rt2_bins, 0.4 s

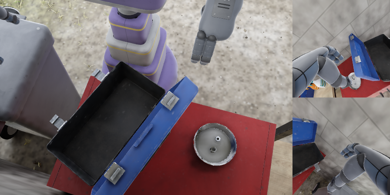R 570 -52 474, 0 0 -100, 100 0 0, 83, tips 17 -11 104, 26 92 107, 7 92 107. L 475 374 484, 0 -2 -100, -100 -4 0, 58, tips 17 -4 106, 26 -78 107, 7 -78 107. Camera 778 362 954, -31 -14 -94, -29 96 -4

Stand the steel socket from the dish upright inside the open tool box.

0 128 128 128 128 128 128 0 128 128 128 128 128 128 128 128 128 157 173 76 123 128 146 129 128 126 128 128 131 128 128 131 128
